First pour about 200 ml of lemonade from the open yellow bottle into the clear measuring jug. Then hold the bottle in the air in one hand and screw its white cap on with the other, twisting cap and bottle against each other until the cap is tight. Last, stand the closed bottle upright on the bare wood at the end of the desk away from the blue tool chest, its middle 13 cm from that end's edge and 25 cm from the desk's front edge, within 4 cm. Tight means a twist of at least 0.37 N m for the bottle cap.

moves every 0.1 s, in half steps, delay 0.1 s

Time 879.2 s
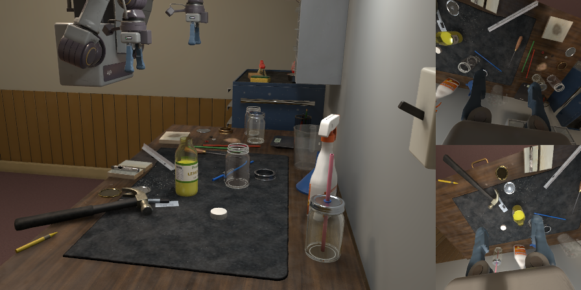C516 R445529527500600500517500599072e419460581 L482515609500600500517500599072e436463656

hold
Re489494498
Re473488491
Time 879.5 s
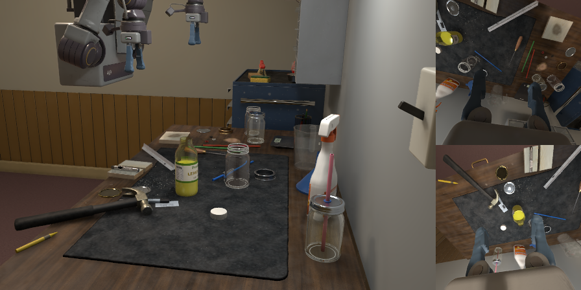C516 R445529527500600500517500599072e419460581 L482515609500600500517500599072e436463656

Re458482486
Re450480482
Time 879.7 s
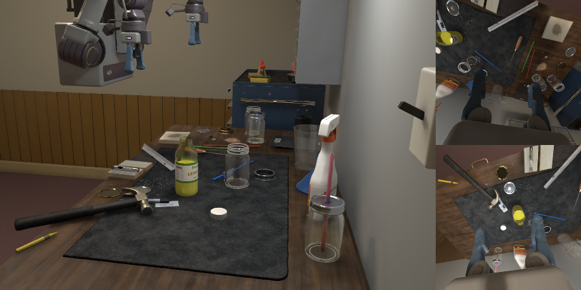C516 R445529527500600500517500599072e417459580 L482515609500600500517500599072e436463656

Re458484482
hold
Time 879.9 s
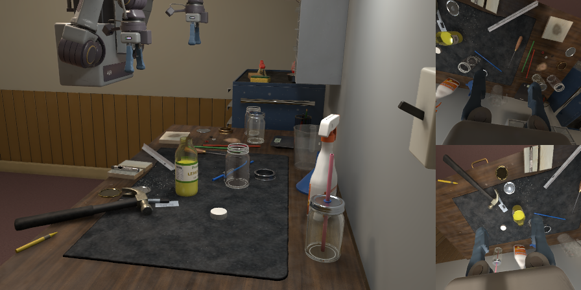C516 R445529527500600500517500599072e411457578 L482515609500600500517500599072e436463656

hold
hold
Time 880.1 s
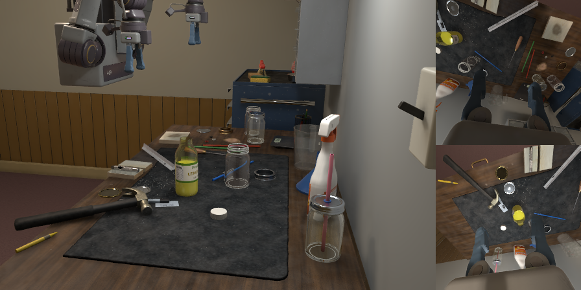C516 R445529527500600500517500599072e410456577 L482515609500600500517500599072e436463656

hold
B500499500
B503493500
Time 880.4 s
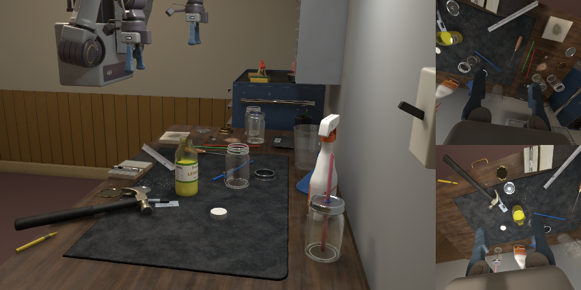C516 R445529527500600500517500599072e410456577 L482515609500600500517500599072e436463656

B508483500
B513472500
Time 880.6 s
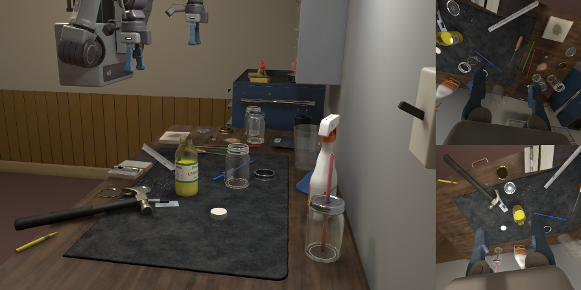C516 R446530526500600500517500599072e410456576 L482515608500600500517500599072e436463655

B518462500
B522453500
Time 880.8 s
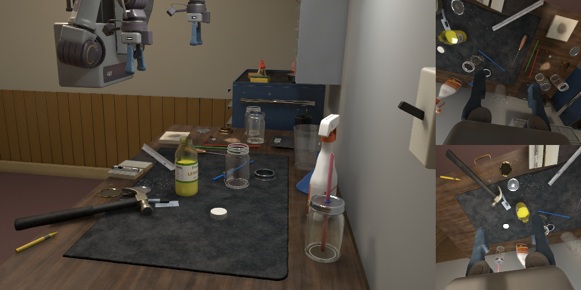C516 R448530518500600500517500599072e412456570 L484515600500600500517500599072e437463649

B525446500
B526442501
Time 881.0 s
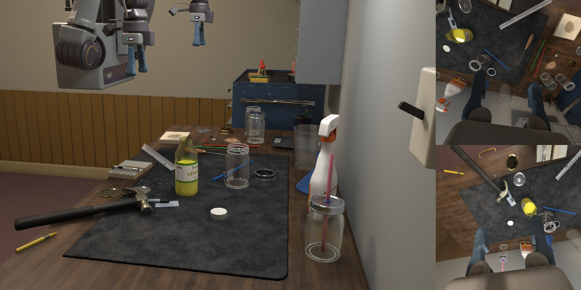C516 R451530507500600500517500599072e414456560 L487515589500600500517500599072e440463639

B527441501
B527442500
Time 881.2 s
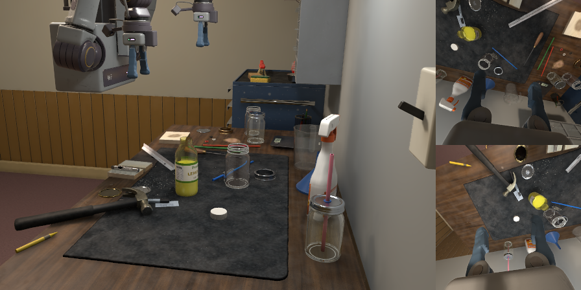C516 R455529493500600500517500599072e418456547 L491515575500600500517500599072e444463626

B526444500
B523449500
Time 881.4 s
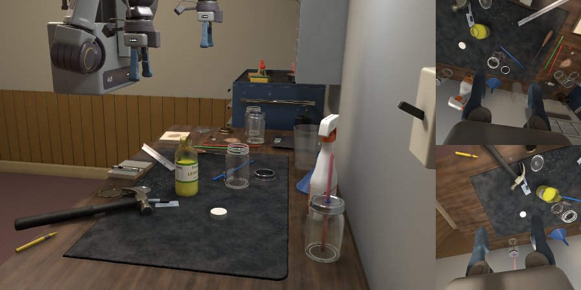C516 R458529480500600500517500599072e422456533 L494515562500600500517500599072e447463612

B520457500
B516466500
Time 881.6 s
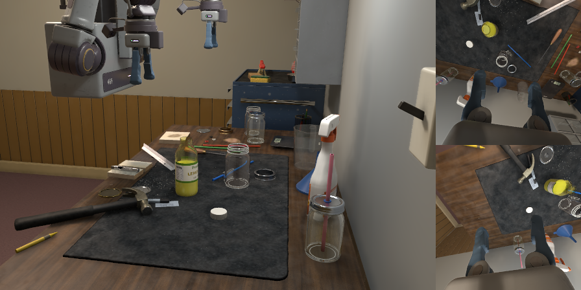C516 R462529466500600500517500599072e426456516 L498515548500600500517500599072e452463595

B511476500
B506487500
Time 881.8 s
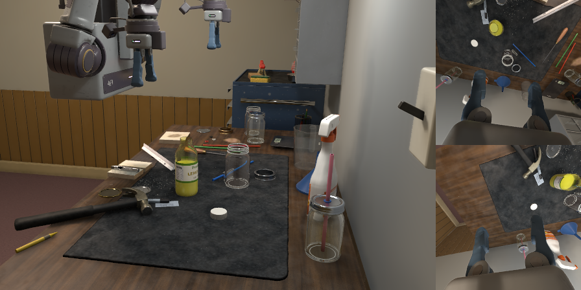C516 R464529460500600500517500599072e428456510 L500515542500600500517500599072e454463589

hold
hold
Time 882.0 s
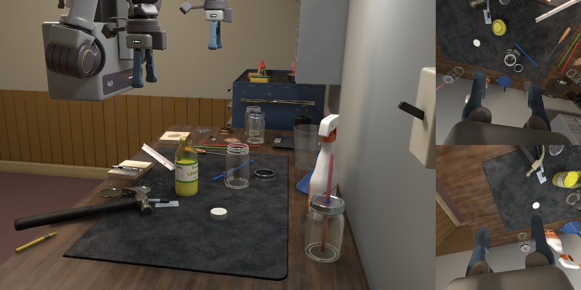C516 R464529459500600500517500599072e428456509 L500515541500600500517500599072e454463588

hold
hold
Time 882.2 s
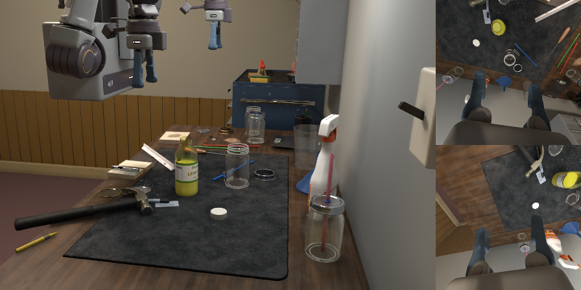C516 R464529459500600500517500599072e428456509 L500515541500600500517500599072e454463588

hold
R504502502500492500500 L498506501497496502500
R509504506500484500500 L494516502493490507500
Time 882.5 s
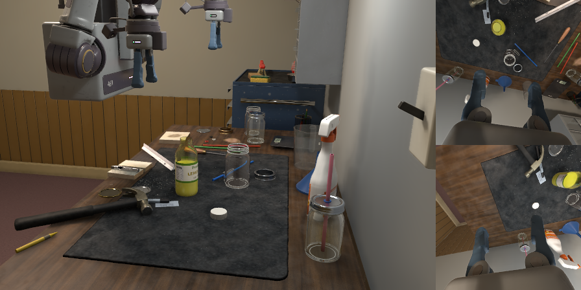C516 R464529459500600500517500599072e428456509 L500515541500600500517500599072e454463588

R516506511500468500500 L486530504484482515500
R522510517500454500500 L480544506478474521500
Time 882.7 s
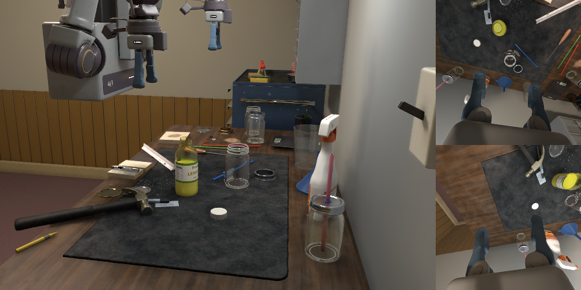C516 R465530460500600500513500599072e429456509 L500516541499600498514502599072e455463590

R530512521500438500500 L474556507471466528500
R535516525500428500500 L471566507465460534500
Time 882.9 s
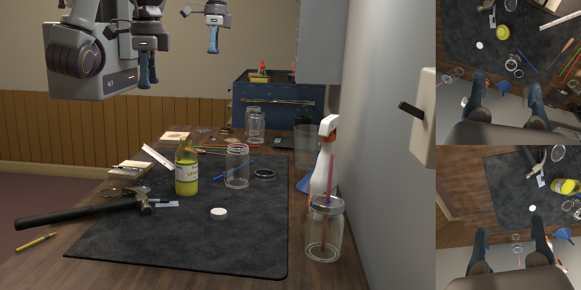C516 R466530461500600500501500600072e430457510 L498519542493599492507509599072e459464595

R539516527500422500500 L469570508461458536500
R540516526500422500500 L469570508460456537500
